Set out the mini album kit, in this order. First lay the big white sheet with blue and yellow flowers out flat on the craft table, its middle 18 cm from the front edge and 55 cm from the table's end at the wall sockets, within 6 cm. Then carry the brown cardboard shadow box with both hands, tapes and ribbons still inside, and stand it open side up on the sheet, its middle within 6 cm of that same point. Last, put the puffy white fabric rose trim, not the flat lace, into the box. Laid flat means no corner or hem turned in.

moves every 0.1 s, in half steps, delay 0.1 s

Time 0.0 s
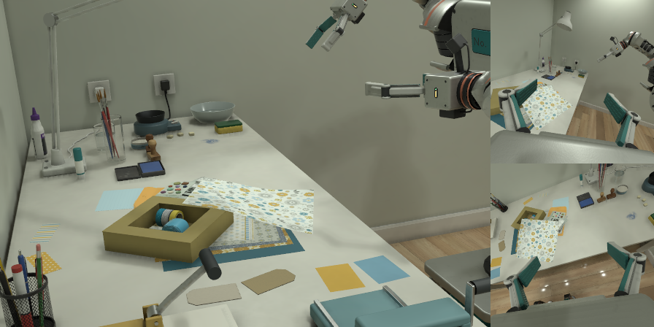C518 R546564700434573482481507598144e650538766 L570564559449507586586503551144e653626483

hold
R491506493
R477514485
R450530468
R421548452
R400562435
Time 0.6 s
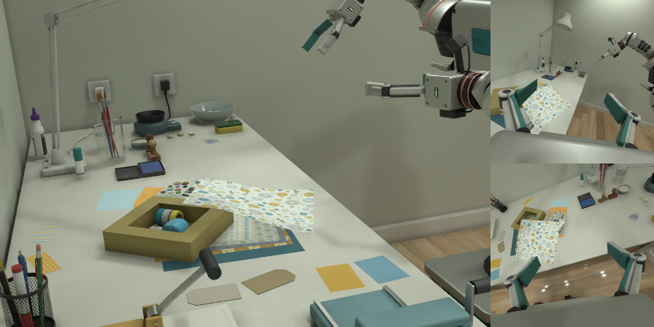C518 R539568696434573482481507598144e639538767 L570564559449507586586503551144e653626483

R393570426
R400572419500504500500
R415572412500506498493
R434574405502510498500e320630438
R453574400501512496488
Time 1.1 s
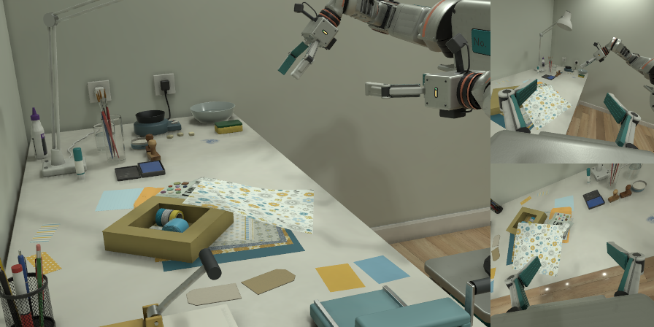C518 R521582680436575483483508598137e602558762 L570564559449507586586503551144e652625483

R473576393503514493500
R492576386503518491495
R503578382504520489500
R511578381504520489494
R515576380504520489500
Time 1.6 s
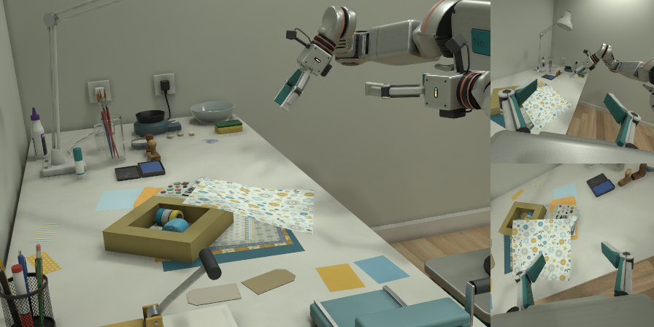C518 R518598657439579492496507600119e574575740 L570564559449507586586503551144e652626483

R515578380504520489494
R515578380504520489500
R515580380504520487494
R517578380502520488500
R517578380502520488495e451522362
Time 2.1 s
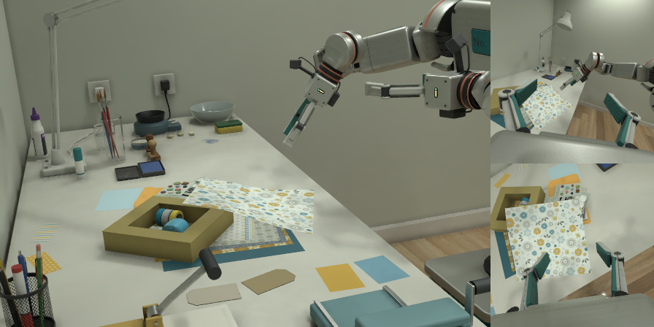C518 R521614633446584503511503599107e556580713 L570564559449507586586503551144e652626483

R517578382502520489500e462524366
R516576386502520489500e474526366
R513564403502516489500
R511548427501512492500
R507530454
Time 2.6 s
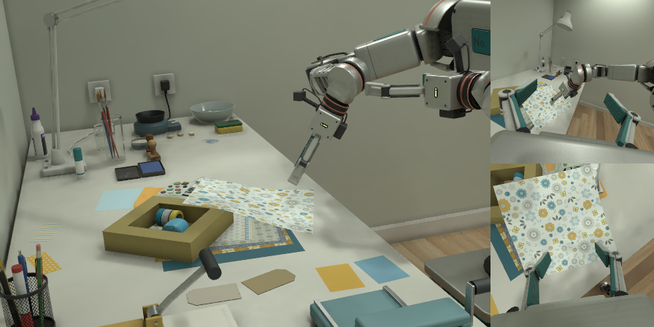C518 R524629612454588512524499597102e551584687 L570564559449507586586503551144e653625483

hold
hold
hold
hold
R500502500
R498512500
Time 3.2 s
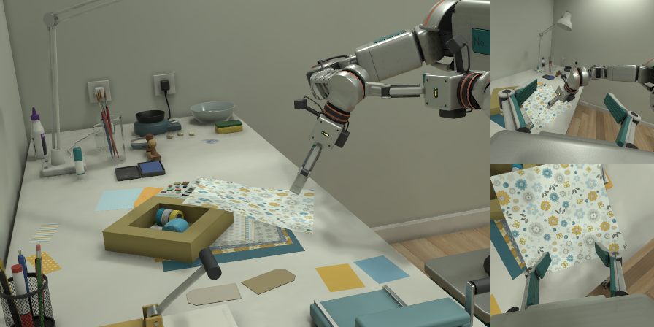C518 R524631609454588512525500597102e551585684 L570564559449507586586503551144e653625483

R494528501
R486552502
R482572501
R484574501
R488564500e523552502
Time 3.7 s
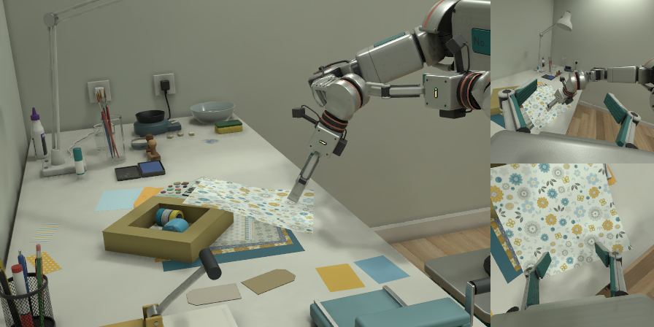C518 R522639609455588512525500597102e554593685 L570564559449507586586503551144e653625483

R496550501
R498538500
R500528500
R500518500
R502514502500500500497
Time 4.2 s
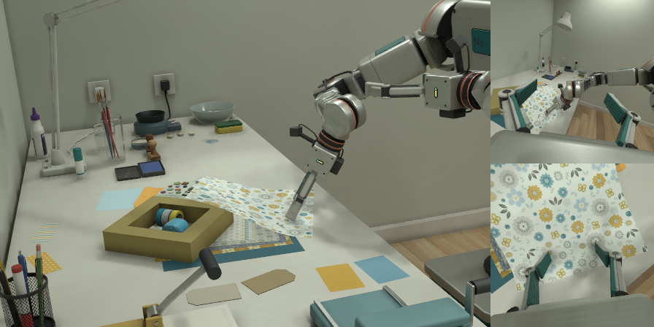C518 R521647609454588511525500597102e556598685 L570564559449507586586503551144e653625483

hold
hold
hold
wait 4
R500510502500500498493
R502506502500500498490
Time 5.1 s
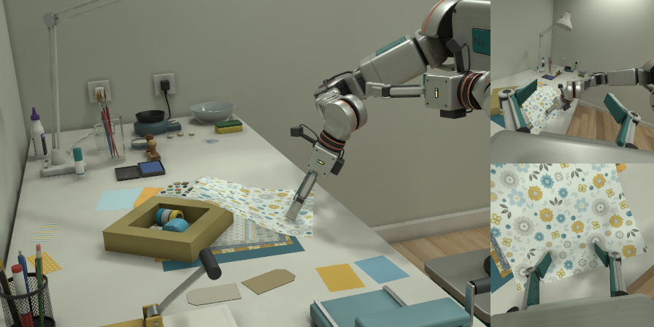C518 R521647609454588511525500597100e556598685 L570564559449507586586503551144e653626483

hold
R502504500500500498490
R502506500500500498490
R502506500500500498490
hold
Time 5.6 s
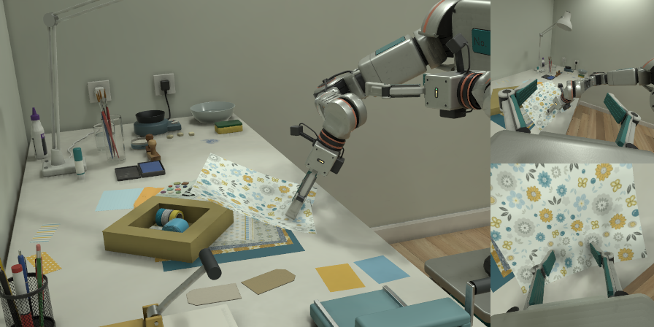C518 R521647609454588511525500597081e556598685 L570564559449507586586503551144e653626483

hold
hold
R504508501
R511506504500496500500
R522506509500492500500
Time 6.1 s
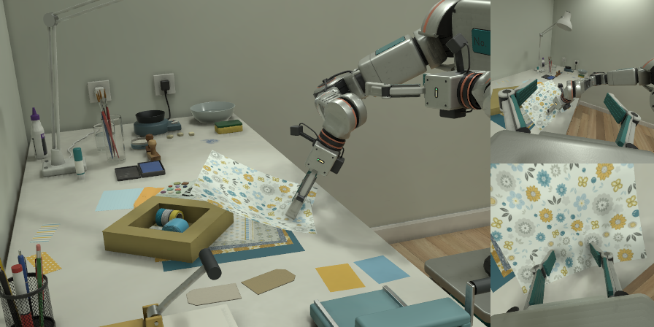C518 R521647609454588511524500597081e556598685 L570564559449507586586503551144e653625483

R541506518500482498500
R557506527500476498500
R566506534502472498500
R567506540502470498500
R555506552502474498500
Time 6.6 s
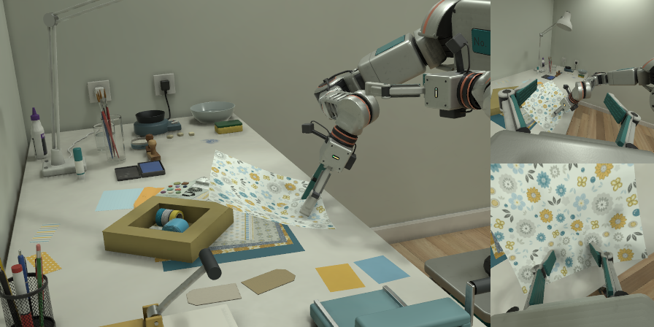C518 R531647614452588504509500600081e558599695 L570564559449507586586503551144e653625483

R539506569500476498500
R516506589500482498500
R495506606502488500500
R479506619502492500500
R471506624500494500500
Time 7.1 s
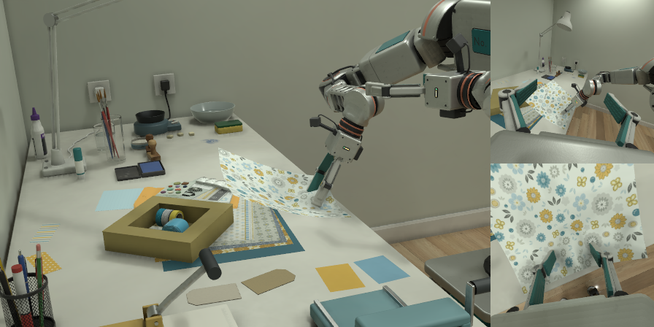C518 R534647630452588498496500600081e565597716 L570564559449507586586503551144e653625483

R468506629500494500500
R466506629
R466506629502496500500
R466506631500496502500
R466506631
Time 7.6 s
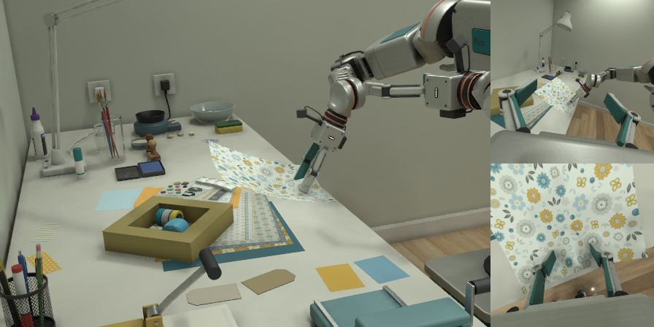C518 R528647655452587496493500600081e578587740 L570564559449507586586503551144e653626483

R466506631
R466506629
R466506629
R466506631
R466506631
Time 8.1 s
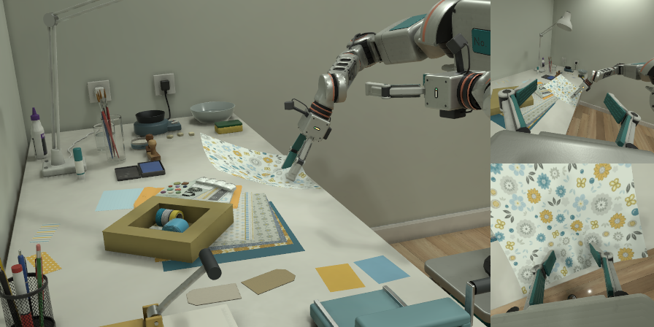C518 R521647681451587496492500600081e593573756 L570564559449507586586503551144e653626483

R464506631500500502500
R464506629
R462506630
R460506628
R458506628
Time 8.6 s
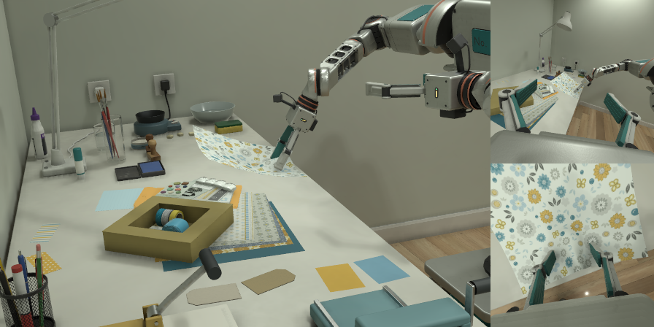C518 R513646706450587495491500600081e604562762 L570564559449507586586503551144e653626483

R456506627500502502500
R454506627
R451506625
R451506625
R453506625
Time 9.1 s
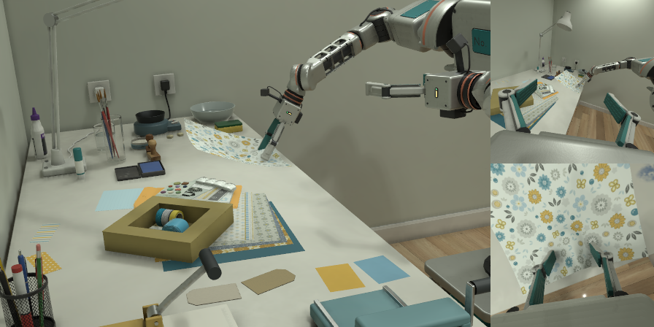C518 R504646730449586496492500600081e608558764 L570564559449507586586503551144e653625483

R455506621500500502500
R457506612
R464506591
R474506567500502500511
R484508539
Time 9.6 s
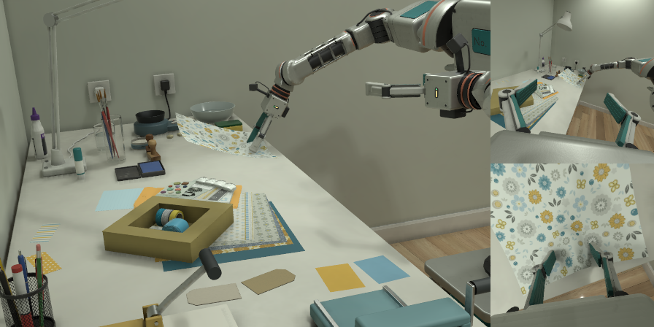C518 R496646751449586495492500600081e607559763 L570564559449507586586503551144e653625483

R491508520500502500519
hold
R496506501
hold
R498504500500500500500
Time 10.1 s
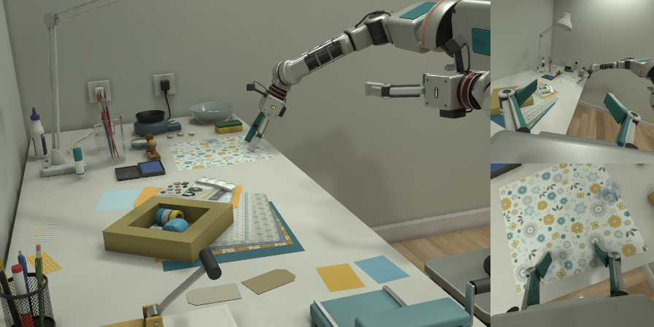C518 R494647753449586496492500600100e606560763 L570564559449507586586503551144e653625483

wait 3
L499498504500502502500
L500492512503506504500e492498499
L501484520505510505500e486494498
L503478530507514507500e481490497
L504470536510518511500e475488496
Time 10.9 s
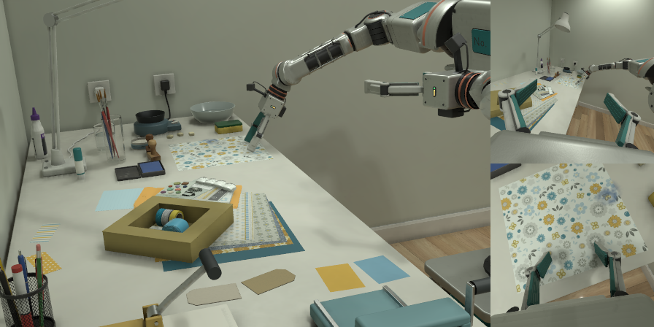C518 R494647753449586496492500600100e606560763 L570563561452505587588504548144e651625483

L505464544512520512500e471486497
L504456548516524514500e465482496
L502448552519524515500e461478496
L498444553523526515500e457474495
L494442552526524512500e453472495
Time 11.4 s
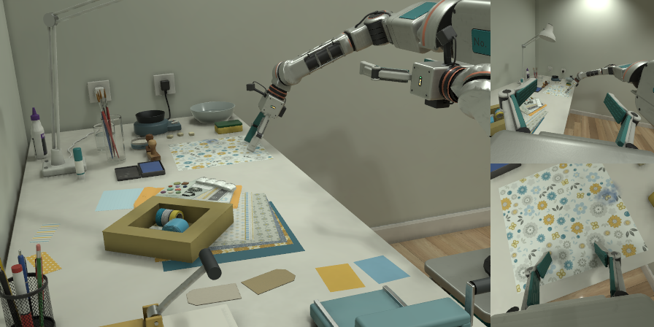C518 R494647753449586496492500600100e606560763 L571554570466492594593508535144e643621481

L486440551528522510500e451468496
L475440549530518507500e449464496
L463444546531514503500e447458496
L448450543530508499500e446456494
L431462537527502494500e446452494
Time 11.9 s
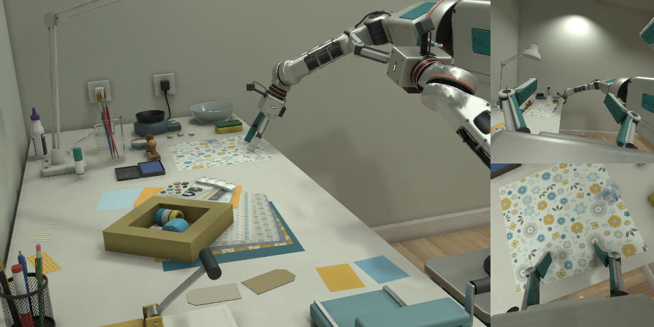C518 R494647753449586496492500600100e606560763 L567542580481472594597508522144e632613480

L413474536525494490500e448448494
L396490533520486485500e450444494
L381508529515478479500e452440494
L366530524508472476500e454436491
L357552515499466472500e458434491
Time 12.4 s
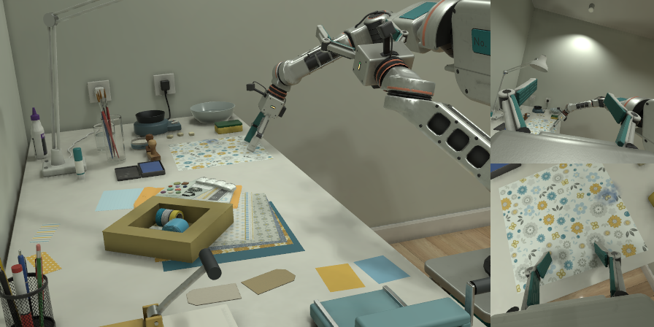C518 R494647753449586496492500600100e606560763 L548539587473460587596496528144e622601480

L349574506491462471500e460430492
L349592494485458470500e464430492
L351608481479456469500
L357622466471454468500
L366630451467454469500e474428492
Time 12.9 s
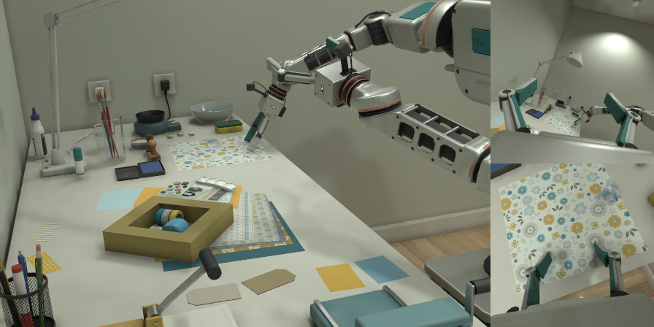C518 R494647753449586496492500600100e606560763 L518555587444474579583481553144e614589479

L378630437463456470500e476428492
L393630424461458470500e481434493
L407626414459460472500
L425618409459464474500e487440494
L438604407462466476500e489444496
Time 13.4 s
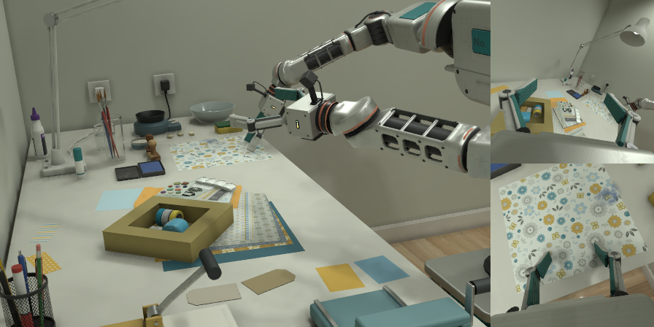C518 R494647753449586496492500600100e606560763 L495581574421505561560484579144e610577478

L451590409466470477500e491448497
L460576415468474479500e492458499
L470562426473480482500e494462499
L478550437477484485500
L486538452484488488500
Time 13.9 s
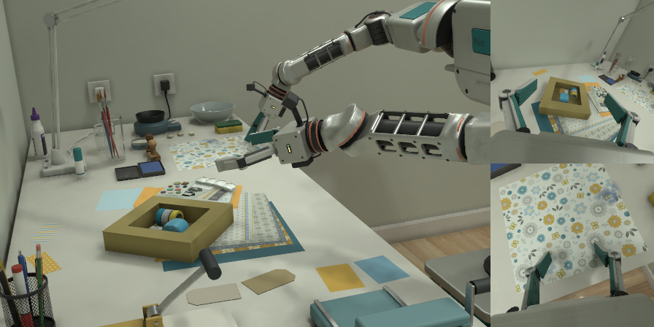C518 R494647753449586496492500600100e606560763 L486598556414528542543496590144e609569477

L491522469
L495512485495496497500
L499504494498498498500
L500502498
hold
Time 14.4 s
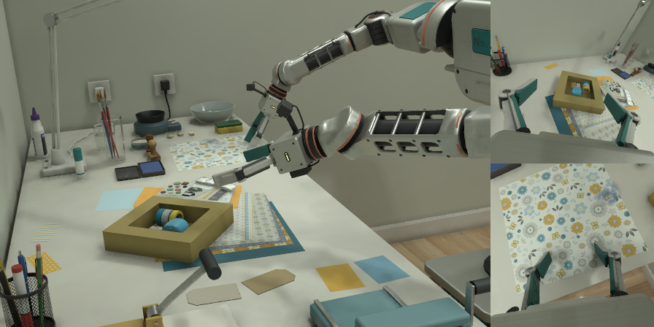C518 R494647753449586496492500600100e606560763 L485601551413534536539500592144e609567477

hold
R500492500 L500500500500500500460
R499478496 L500500502500500500460
R497454482 L500500502500500500460
R494434462
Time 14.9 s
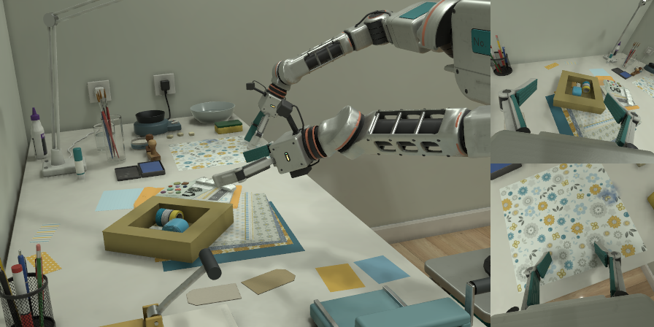C518 R494645752449586496492500600100e607559763 L485601551413534536538500592129e609567477

R489420435 L500500500500500500460
R486418415 L500502500500500500460
R481418398 L498502500500500500460
R480424390500502500497 L500500500500500500465
R479432382500504500500
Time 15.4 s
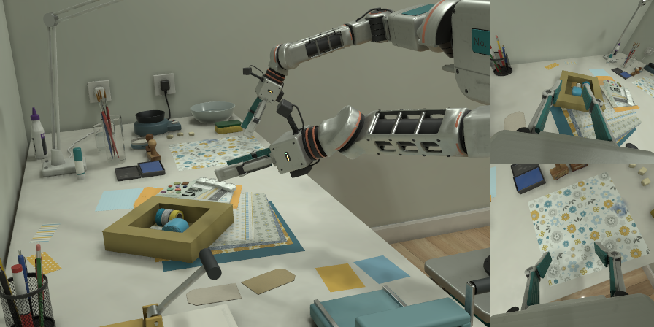C518 R492628736449586496493500600100e605559763 L485601551413534536538500592040e608567477

R478442378500506500500 L500500500
R477452372500510500500e436540468
R477460370500512500494e422538458
R476466366500514500500
R476468366500514502500
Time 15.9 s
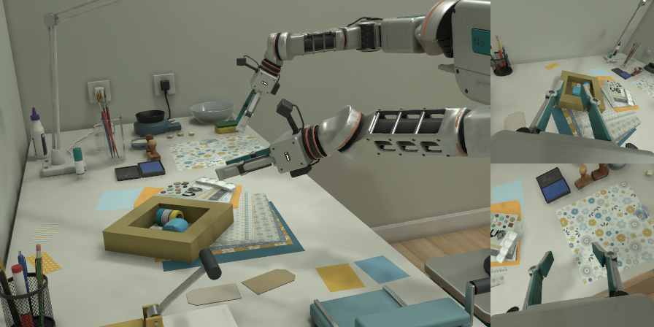C518 R487619710449586500499500600091e592567756 L485601551413534536538500592040e608567477

R476470364500512502497
R476470366500514502494
R476470364500514500500
R476470364500514500497
R476470364500514500500
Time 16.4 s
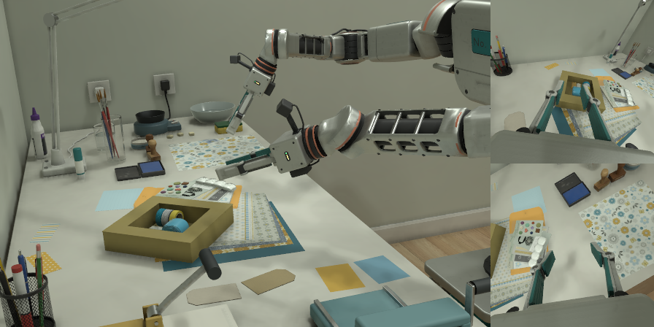C518 R483613686448585504508500600082e577572744 L485601551413534536538500592040e608567477

R478470366502514500497
R478470364500514502500
R478472364500514502497
R476472364500514502500
R476470364500512502497
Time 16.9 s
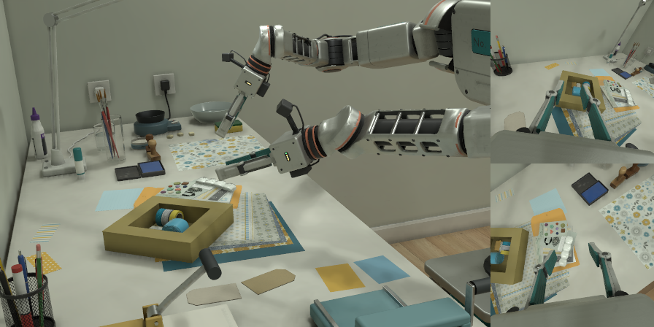C518 R478607658449585509518500598076e559573722 L485601551413534536538500592040e608567477

R478470364500512502500
R478470366500512502496
R478470366500514502500
R478470366500514502497
R478470364500514502500
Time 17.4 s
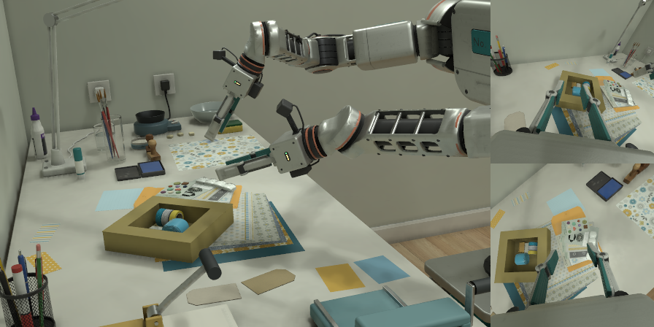C518 R473601628450585515528500596066e547567688 L485601551413534536538500592040e608567477

R478470366500514502497
R479470368500512502500
R480474378500512502500
R484478401498508502500
R489484431498506502500
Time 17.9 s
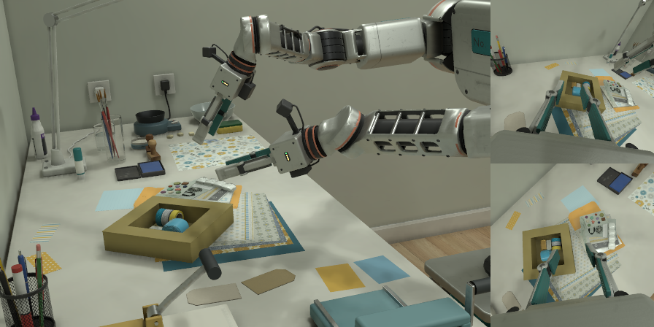C518 R469595602452585520537499593063e549558656 L485601551413534536538500592040e608567477

R494492461
hold
hold
hold
hold
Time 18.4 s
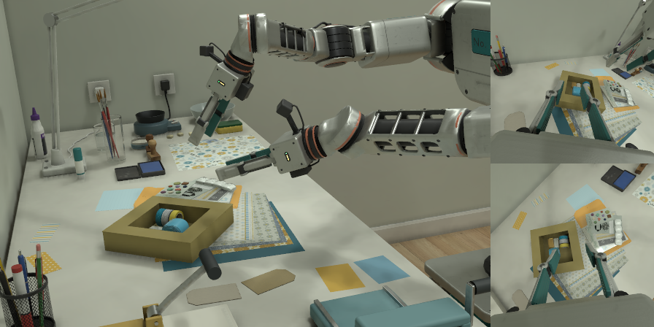C518 R468594597451585520538500592063e550557649 L485601551413534536538500592040e608567477

hold
hold
R498508500 L500508500
R498524500e495532497 L500524500500500498500e494508499
R498548500502500498500e487562496 L500548500e489522494
R500572498e480594499 L498570500501500496500e482538489
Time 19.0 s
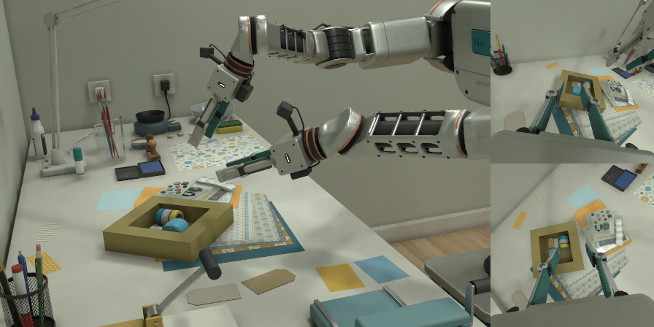C518 R468597597451585520538500592063e550560649 L485604551413534536538500592040e608568477

R498584500502500498500e474606502 L498584498e481554485
R498576500502500498500e472600504 L498574498e481556483
R498562500e470592505 L500562500e481556481
R500556500e468590505 L500558502500500500500e480558479
R498558500e466592505 L500558500e480560477
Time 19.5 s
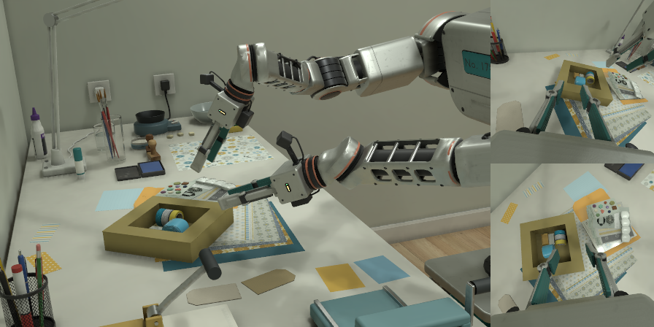C518 R468612597453586520538499593063e544581651 L485620551414536536538499592040e604579474

R500554500e466590505 L498554500e480562475
R500544500e464584506 L500544500e480560475
R500532500500502502500e462576506 L500532502500500502500e479556473
R500518502499502504500e461558508 L500518500498500502500e481546473
R500498500e471528509 L500498500499500504500e489524480
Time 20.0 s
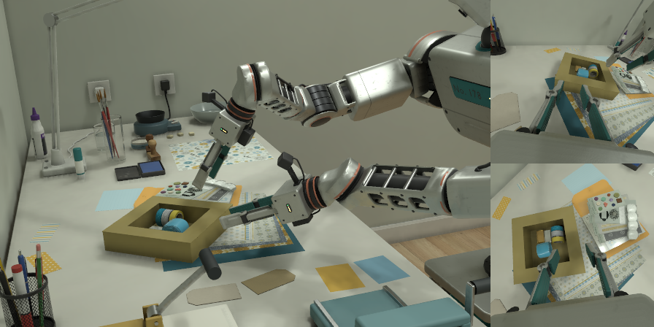C518 R468621597452585520538499592063e537598652 L485629551414536536538499592040e600591468

R500486500e483504507 L500486500
Re496492501
R502500502
hold
hold
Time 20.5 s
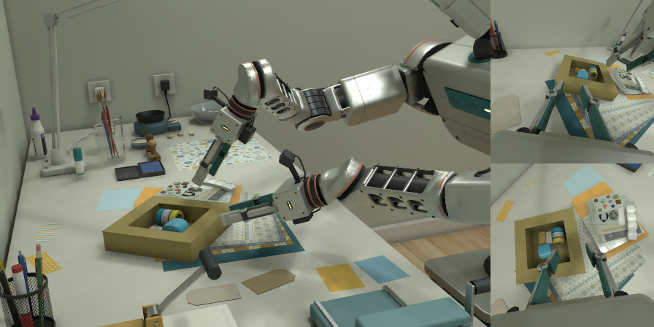C518 R468619597451585520539500592063e535598653 L485627551413534536538500592040e599592467

hold
R498510502 L498504500
R496526503 L494512503
R491546508 L489524506
R489560510 L483532509
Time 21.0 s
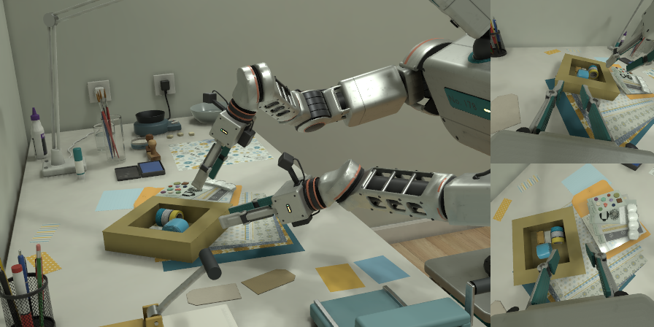C518 R468623598452585520539500592063e535600653 L484629551413534536538500592040e599593468

R487564510500500502500 L476544512
R487566510 L470554515
R487562508 L468560515
R489556506 L470556515
R491550506 L474550512
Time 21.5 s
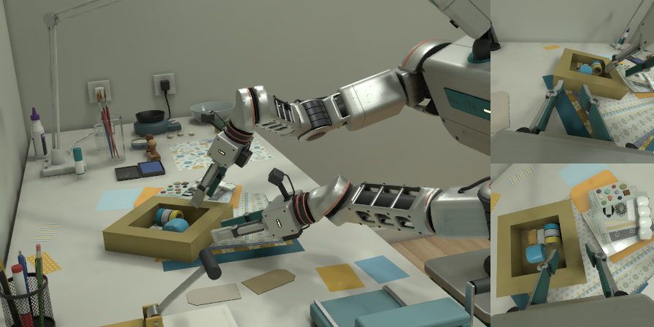C518 R465635600451585521539500592063e536607656 L478638554413534536538500592040e595600473

R490544504 L480542511500502502500
R492536503 L485532508
R494526503 L491520506
R498514500500500500500 L494510503
hold
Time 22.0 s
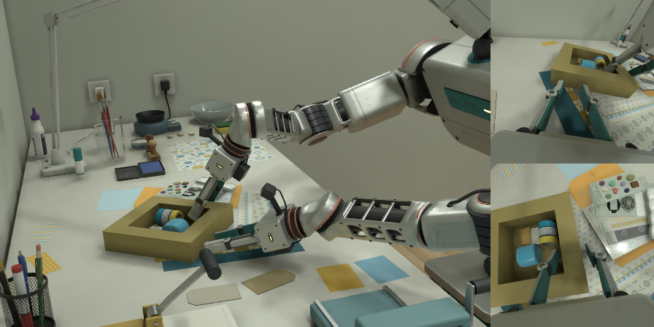C518 R464642600451585521539500592063e536610657 L475644556413534537539500592040e593605476

hold
R500502500500500500460
R500502500500500500460
R500500500500500500460
R500500500500500500460
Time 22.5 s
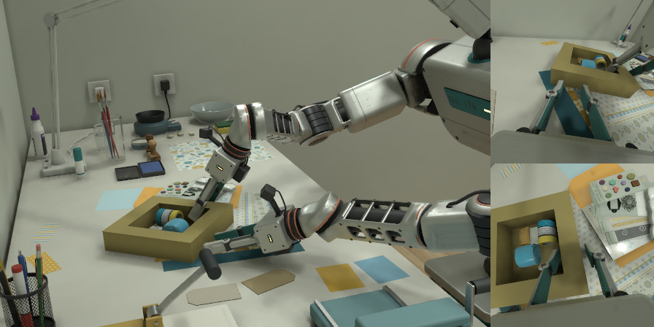C518 R464642600451585521539500592049e536610657 L475645556413534537539500592040e593605476

R500500500500500500460
hold
L498500500
L496500501
L492500503
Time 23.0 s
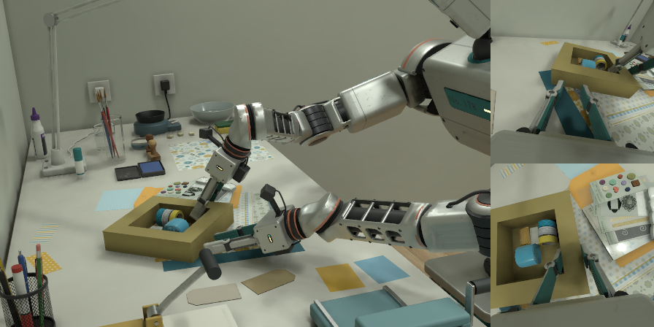C518 R464642600451585521539500592040e536610657 L475645556413534537539500592040e593605477

L485500506
L479500509
L479500509
L483500507
hold
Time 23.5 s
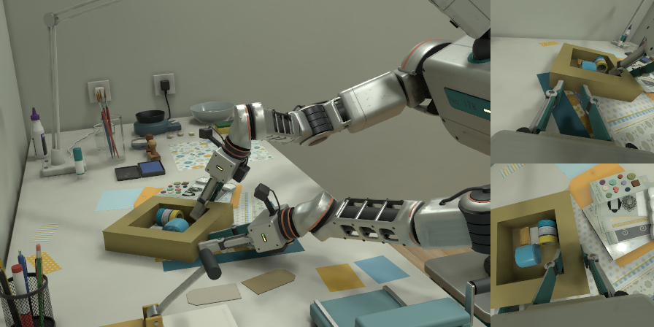C518 R464642600451585521539500592040e536610657 L472645557413534537539500592040e591604479

hold
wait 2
Le500508502
Le505522503
Le509536505
Le511546506
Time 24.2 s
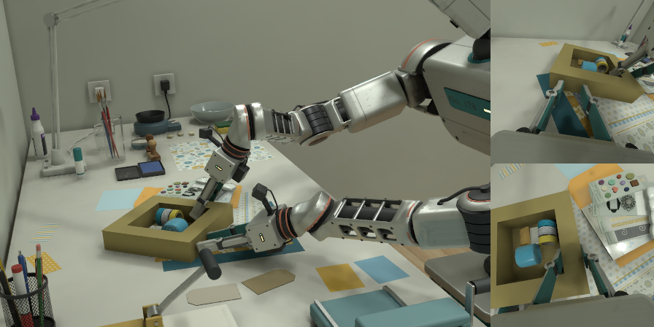C518 R464642600451585521540500592040e536609657 L471645557413534537539500592040e591607480

R502498498 L498498500e509544507
R502490500 L496490503e505526505
R504476501 L497478505e499504504
R505456503 L497456509e494480501
R507440505 L502440510e491466497
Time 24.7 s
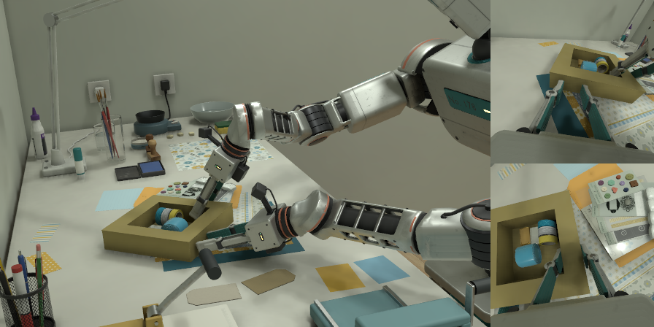C518 R463641601452585522540500592040e536608657 L471643558414534537539500592041e592610480

R509432509 L504434514e489460496
R515438520 L508440525e488466500
R527454544500498500500e488488553 L516456550500502500500e485482510
R540470571500500500500e485478594 L526472575500504500500e481500523
R549484593500502500500e483456630 L534486598500508500500e479514534
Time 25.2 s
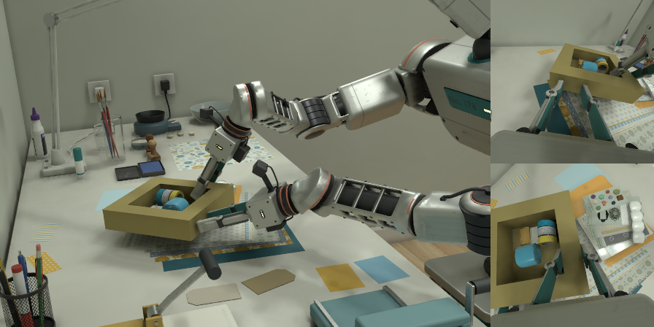C518 R466629606451585522541500591040e534604663 L473632563414534537540500592040e590605481

R557492604500504500500e488434650 L540494607500508500500
R560498608500506498500e496424651 L542498613500508500500
R565498611499506496500e508436640 L542498613500508500500
R563500611497506496500 L543500615500508500500
R563500611497506496500 L543500615500510500500
